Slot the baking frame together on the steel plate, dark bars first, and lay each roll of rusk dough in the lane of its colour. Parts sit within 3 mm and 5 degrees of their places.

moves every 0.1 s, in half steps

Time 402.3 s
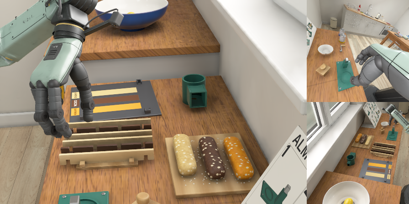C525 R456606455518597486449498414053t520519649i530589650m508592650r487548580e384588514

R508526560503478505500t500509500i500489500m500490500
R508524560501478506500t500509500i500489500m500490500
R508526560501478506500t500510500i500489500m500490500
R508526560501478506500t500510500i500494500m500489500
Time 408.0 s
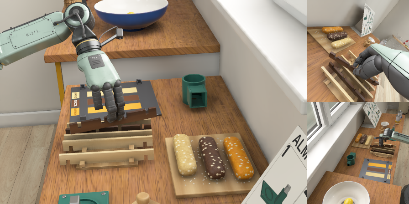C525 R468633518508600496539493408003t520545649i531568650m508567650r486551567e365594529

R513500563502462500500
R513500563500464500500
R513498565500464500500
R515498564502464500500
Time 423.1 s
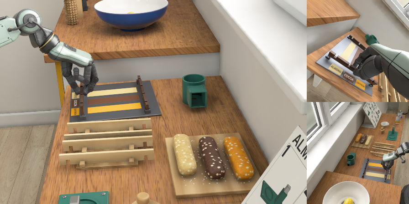C525 R437643578504600498599497515003t520544649i531567650m508567650r486551567e338594517

R498510500
R500512500
R500512500
R500508500
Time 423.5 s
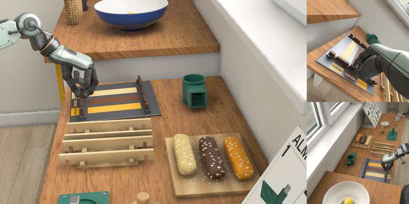C525 R437645578503600498599497515003t520544649i531567650m508567650r486551567e338594517

R500506500
R500506500
hold
hold
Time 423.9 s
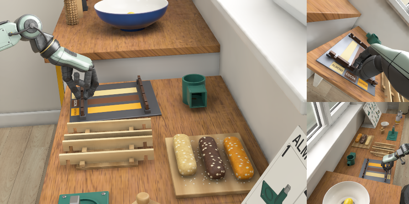C525 R437646578503600498599497516003t520544649i531567650m508567650r486551567e338594517

Rt500508497i499496498m499496498
R500498500t500503499i500499499m500499499
Rt500499500i500501500m500501500
R500494500
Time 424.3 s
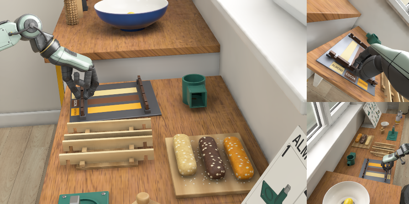C525 R437646578503600498599497515005t519543649i531568650m508568650r486551567e338594517

R500488500t500499500i500501500m500501500
R500482500t500499500i500501500m500501500
R500474500t500497500i500503500m500503500
R500468500t500499500i500502500m500502500r500499502
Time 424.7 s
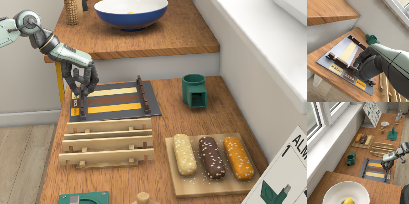C525 R437642578504600498599497515009t519541649i531570650m508570650r486551567e338594517

R504468497498496500500t500499500i500502500m500502500r500499506
R509474492498490500500r500499506
R519480482496482499500r500499507
R525484474494474499500r500499506
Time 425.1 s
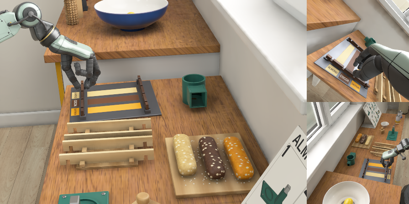C525 R439636576504600497597497523012t519541649i531571650m508571650r486550574e339595518

R529488472493468497500r500499505
R532492469495466497500r500499503
R532494465495466497500
R530496465493466495500
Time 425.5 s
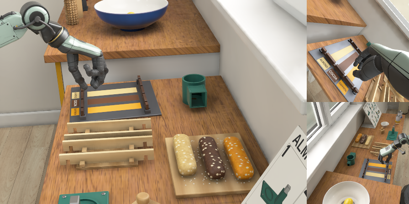C525 R446634569507600494588497547012t519541649i531572650m508571650r486548579e340595521

R528498466493466495500
R527498464495466495500
R525496462495464495500
R523496463494464493500
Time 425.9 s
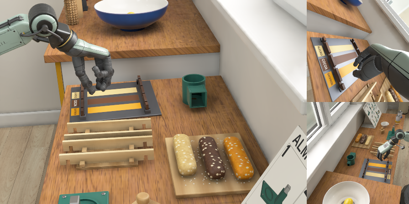C525 R452634561512599493573496569012t519541649i531572650m508571650r486548579e344595524

R521496463494466493500
R521498461496466493500
R518498459497466495500
R516498460497466495500
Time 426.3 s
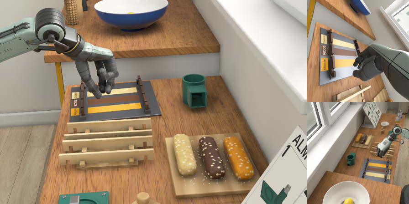C525 R456633553520598494552495585012t519541649i531572650m508571650r486548579e349595525

R514498458497464495500
R512496459496464493500
R510496459496466493500
R510498457497466495500
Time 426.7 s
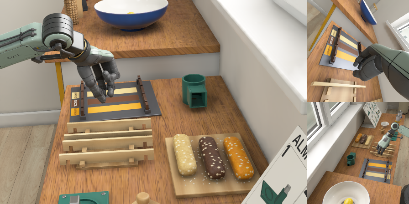C525 R459632544526596498527494596012t519541649i531572650m508571650r486548579e357595524

R509500455499466494500
R510504457499466494500
R507508464499472494500
R505510473499478496500
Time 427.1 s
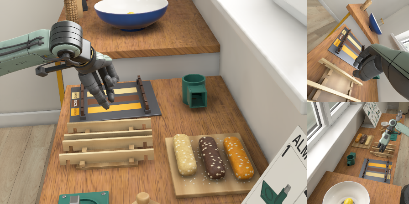C525 R461633535531595505502494600012t519541649i531572650m508571650r486548579e365594521

R502518481500486498500
R502524489498492500500
R499526496
R500522500
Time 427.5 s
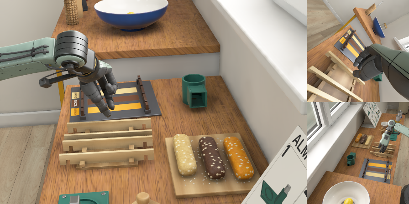C525 R461637532531595507494494600012t519541649i531572650m508571650r486548579e368593520

R500516500500500500500
R500512500
hold
hold
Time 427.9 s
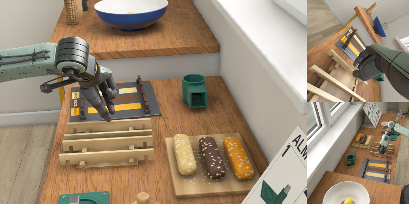C525 R461640532531595507494494600012t519541649i531572650m508571650r486548579e368593520

hold
R500508500
R500518500502500498500
R500520500
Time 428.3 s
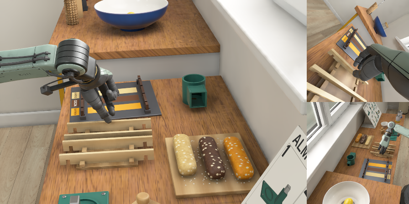C525 R461642532532595508494494600012t519541649i531572650m508571650r486548579e367594520

R500520500
R500518500
R500514500t500502500i500498500m500498500
R500510500t500505500i500495500m500495500
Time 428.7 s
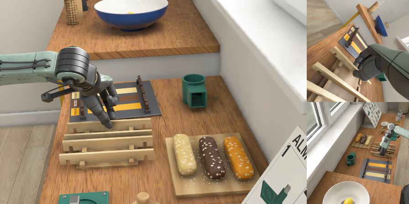C525 R461646532532594508494494600011t519541649i531571650m508571650r486548579e367594520

R500508500t500505500m500495500
Rt500505500i500495500m500495500
Rt500502499i499499499m500499499
Rt501507498i499497499m499497498r500500499
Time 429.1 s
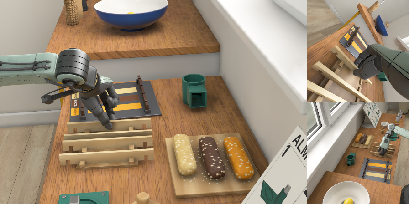C525 R461647532532594508494494600005t519543649i531567650m509568650r486548579e367594520

Rt501511496i499496498m499495497r500500496
Rt502512496i499495498
Ri499494498m500494497r500500496
Rr500500497
